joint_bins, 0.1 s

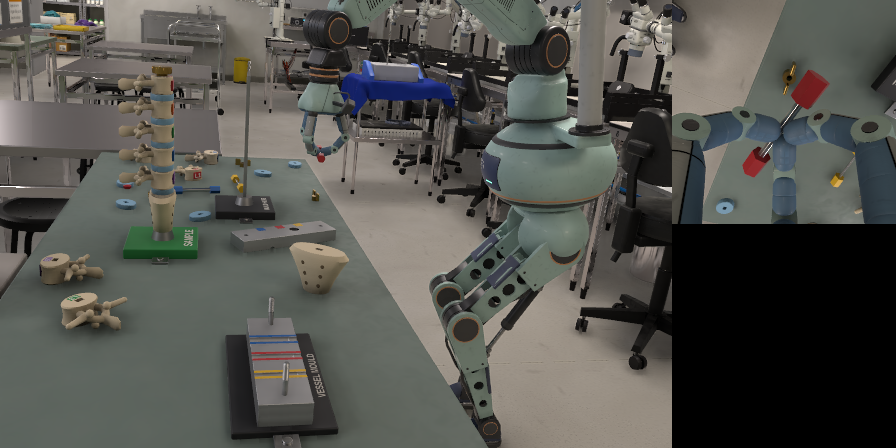R joints -32 47 70 -6 55 32, 507 332 94, 1 0 -100, 100 7 1, 3, tips 0 -12 133, 7 5 133, -7 4 133. Torso joints 243. Base. Camera 545 1665 378, -6 -95 -31, -100 4 8

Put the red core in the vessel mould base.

126 127 131 129 126 143 0 128 128 128 128 128 128 128 128 128 128 128 128 128
